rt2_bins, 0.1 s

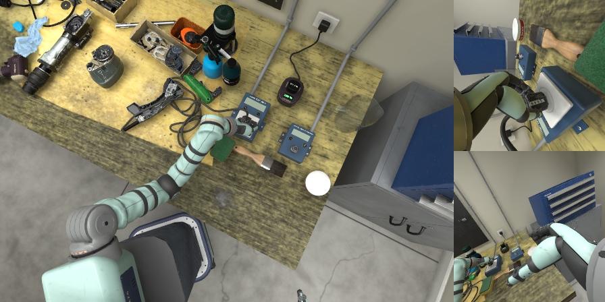R 470 -88 344, -3 93 -37, 100 5 3, 81, tips 13 -10 103, 18 89 104, 3 90 105. L 569 437 89, 35 51 -78, -77 64 7, 31, tips 10 -15 104, 16 -58 105, 2 -59 105. Camera 417 192 1098, 5 16 -99, 95 -31 0

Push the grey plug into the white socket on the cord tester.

0 128 128 128 128 128 128 0 128 128 128 128 128 128 128 128 128 128 128 126 128 128 128 206 128 128 128 128 128 128 128 128 128
